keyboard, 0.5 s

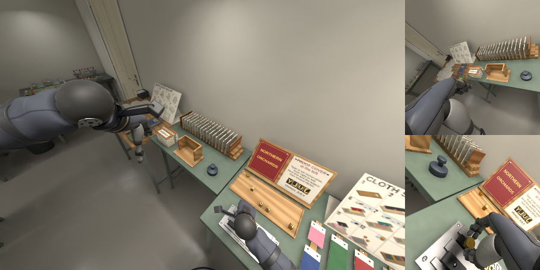R 175 708 245, 0 100 0, 46 -1 89, 25, tips 15 26 124, 24 67 125, 7 67 125, -10 42 56, -22 41 51. L -182 298 307, 0 100 0, 10 0 -100, 96, tips 15 12 123, 21 -106 124, 4 -106 125, -13 -107 122, -28 -104 102. Base. Camera 1617, 0 65 76, 100 0 0

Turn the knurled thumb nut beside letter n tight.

R> a1 r1 q56 z2 thumb 0 -1 0 index 0 1 0 ring 0 -1 6 little 0 -1 5
